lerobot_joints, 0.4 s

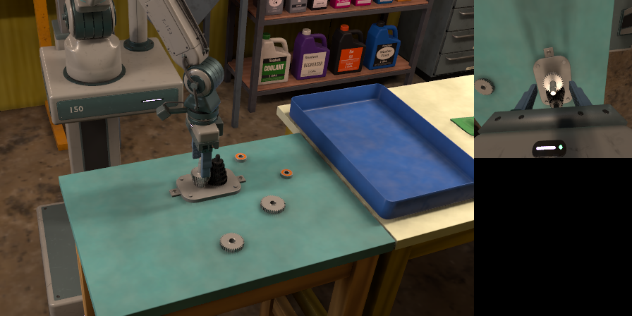R joints -1 36 28 117 -29 34 -40, 472 176 877, 0 1 -100, -100 3 0, 65. Torso joints 535. Base. Camera 1510 -169 1676, -75 31 -58, 34 94 7
{"j1.pos": -0.6, "j2.pos": 36.1, "j3.pos": 27.6, "j4.pos": 116.8, "j5.pos": -28.9, "j6.pos": 33.6, "j7.pos": -40.2, "grip.pos": 59, "t1.pos": 534.9, "forward.pos": 0.0, "left.pos": 0.0, "turn_left.pos": 0.0}

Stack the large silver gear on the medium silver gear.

{"j1.pos": 2.8, "j2.pos": 35.4, "j3.pos": 31.1, "j4.pos": 107.3, "j5.pos": -24.9, "j6.pos": 44.1, "j7.pos": -46.5, "grip.pos": 59, "t1.pos": 534.7, "forward.pos": -0.2, "left.pos": 0.0, "turn_left.pos": 0.0}
